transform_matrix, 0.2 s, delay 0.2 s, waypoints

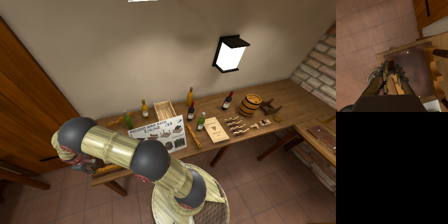R 609 258 920, 0 -1 -100, 67 -74 1, 19. Base. Camera 29 135 1867, 42 -50 -76, -76 -65 0
matrix: 0.738 0.675 0.003 0.609 0.675 -0.738 -0.006 0.258 -0.002 0.006 -1.000 0.920; gripper: 0.019
base: 0.000 0.000 0.000

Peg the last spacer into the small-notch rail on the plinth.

matrix: 0.738 0.675 0.002 0.606 0.675 -0.738 -0.006 0.261 -0.003 0.006 -1.000 0.917; gripper: 0.000
